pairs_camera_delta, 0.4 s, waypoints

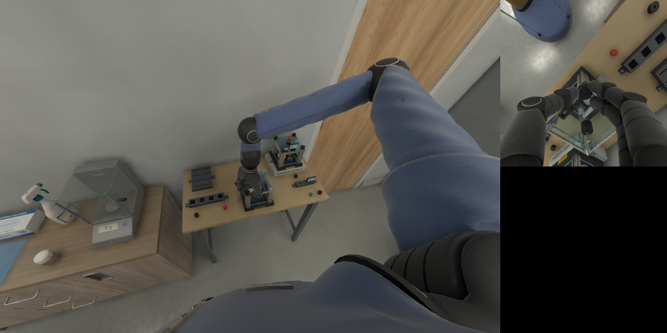R -9 123 822, -5 64 77, -80 -48 35, 18, tips 0 -20 176, 15 17 177, -15 22 178. Base. Head -14 48. Camera 861, 0 -67 -75

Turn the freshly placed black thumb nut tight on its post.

position x=-12 y=-20 z=-24 rotation rx=+0.2 ry=-4.4 rz=-5.0 grip=+24 thumb thumb_x=+0 thumb_y=-12 thumb_z=+1 index index_x=+0 index_y=+14 index_z=+1 middle middle_x=+0 middle_y=+9 middle_z=+0 | base forward=+0 left=+0 turn_left=+0.0 | head pan=+0.1 tilt=+0.0
